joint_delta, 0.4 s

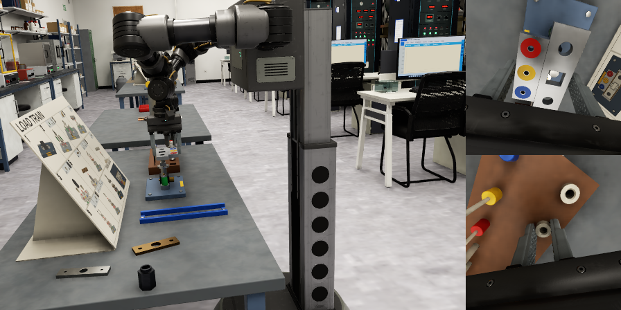R joints 80 62 -121 110 -53 -17 -3, 378 -428 803, 0 0 -100, -69 -72 0, 21. L joints 91 -3 -113 108 -68 -6 112, 387 5 897, 0 0 -100, 100 3 0, 72. Torso joints 794. Base. Camera 351 1436 1242, -13 -96 -25, -99 14 -5

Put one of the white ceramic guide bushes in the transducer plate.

R500500500499500502499479 L477497486482509481485490 B500500500
